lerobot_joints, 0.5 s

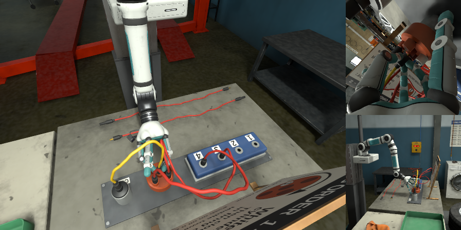R joints 11 67 105 -6 -54 -86, 708 -109 126, 87 -9 -48, 13 99 5, 13, tips 0 -14 146, 100 -32 140, 6 12 145, -7 13 146, -98 -32 141. Torso joints 894. Base. Camera 930 -163 637, -61 26 -75, 36 93 2
{"j1.pos": 11.4, "j2.pos": 67.4, "j3.pos": 104.6, "j4.pos": -5.8, "j5.pos": -53.6, "j6.pos": -85.6, "grip.pos": 8, "thumb_x.pos": 0.0, "thumb_y.pos": -14.0, "thumb_z.pos": 146.2, "index_x.pos": 100.1, "index_y.pos": -32.3, "index_z.pos": 139.9, "middle_x.pos": 6.2, "middle_y.pos": 12.4, "middle_z.pos": 145.1, "ring_x.pos": -7.0, "ring_y.pos": 13.3, "ring_z.pos": 146.5, "little_x.pos": -98.1, "little_y.pos": -31.8, "little_z.pos": 141.3, "t1.pos": 894.1, "forward.pos": 0.0, "left.pos": 0.0, "turn_left.pos": 0.0}

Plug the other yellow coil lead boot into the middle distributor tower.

{"j1.pos": 11.3, "j2.pos": 69.2, "j3.pos": 103.2, "j4.pos": -5.9, "j5.pos": -53.1, "j6.pos": -85.4, "grip.pos": 0, "thumb_x.pos": 0.0, "thumb_y.pos": 11.5, "thumb_z.pos": 128.5, "index_x.pos": 99.8, "index_y.pos": -31.8, "index_z.pos": 139.7, "middle_x.pos": -3.9, "middle_y.pos": -5.2, "middle_z.pos": 131.9, "ring_x.pos": 5.6, "ring_y.pos": -7.0, "ring_z.pos": 131.0, "little_x.pos": -100.3, "little_y.pos": -32.4, "little_z.pos": 139.7, "t1.pos": 893.5, "forward.pos": -0.1, "left.pos": 0.0, "turn_left.pos": 0.0}
